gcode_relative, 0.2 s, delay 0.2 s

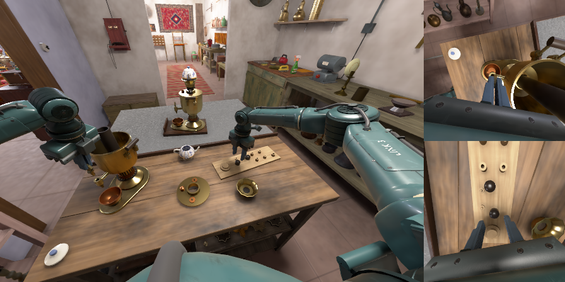R 564 -264 78, 0 0 -100, -92 -40 0, 42. L 502 292 221, 11 23 -97, 90 -43 0, 5. Base. Head -14 38. Camera 113 -20 551, 76 -19 -62, -24 -97 0

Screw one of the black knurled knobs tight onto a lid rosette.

T2 G91 G1 X0.3 Y0.1 Z-7.6 A-0.5 B0.1 C0.0 S0.0
